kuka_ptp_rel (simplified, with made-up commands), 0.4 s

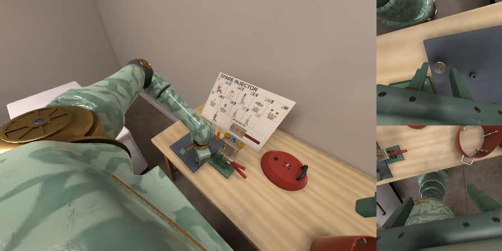R joints 145 42 -105 129 161 -101 111, 306 -149 429, 0 0 -100, 0 -100 0, 110. L joints 90 47 -124 116 85 -67 69, 361 227 52, -1 -1 -100, 44 90 -2, 44. Torso joints 348. Base. Camera 118 56 622, 47 47 -75, 71 -70 0

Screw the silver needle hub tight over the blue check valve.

R: PTP_REL {A1 -0.06, A2 -0.01, A3 -0.03, A4 -0.06, A5 -0.04, A6 -0.01, A7 -0.04}
L: PTP_REL {A1 -1.55, A2 -0.75, A3 0.03, A4 -1.51, A5 -1.23, A6 1.03, A7 -0.26}
